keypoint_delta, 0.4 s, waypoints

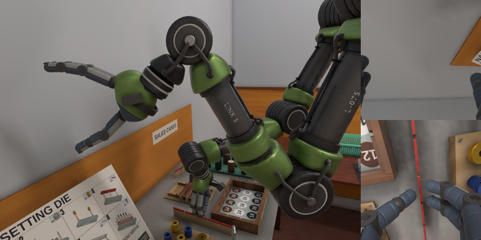R 44 541 713, -4 100 -7, -51 -9 -85, 11, tips 0 -15 145, 12 14 146, -12 14 146. L -198 84 408, -99 13 -3, 13 99 0, 126, tips 0 75 145, 12 -74 147, -12 -74 147. Base. Camera 604, -2 28 96, 100 6 0

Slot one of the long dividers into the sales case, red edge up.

R500522500496500496502501505t500504500i500497500m500496500 L500500500499499500500499501 B500499500
